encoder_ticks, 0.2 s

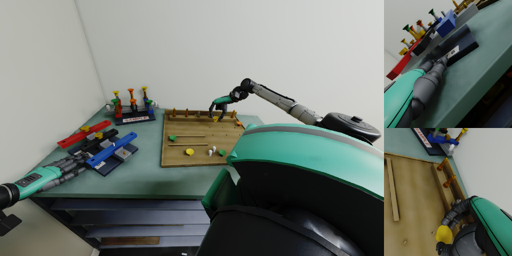R joints 103 118 -92 88 107 -61 -33, 317 -663 959, 0 2 -100, 100 -2 0, 28, tips 15 25 125, 24 67 126, 7 68 126, -10 42 57, -21 41 52. L joints 70 28 -79 79 96 -32 -39, 566 -55 830, 14 -29 -95, -32 89 -32, 29, tips 55 -104 74, 27 -143 97, 4 -153 102, -18 -145 97, -39 -121 88. Torso joints 236. Base. Head -55 31. Camera 110 -74 1303, 41 -70 -58, -81 -57 11
3223,3386,996,3053,3271,1359,1673,28,15,25,125,24,67,126,7,68,126,-10,42,57,-21,41,52,2845,2366,1149,2946,3145,1684,1607,29,55,-104,74,27,-143,97,4,-153,102,-18,-145,97,-39,-121,88,236,0,0,2048,1422,2406

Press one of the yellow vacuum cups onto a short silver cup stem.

3180,3292,1033,3010,3184,1403,1851,13,16,35,123,23,62,125,7,62,125,-10,41,58,-21,41,52,2848,2363,1145,2942,3141,1679,1612,27,55,-104,74,27,-142,99,5,-149,107,-18,-144,98,-40,-123,85,235,0,0,2048,1422,2406
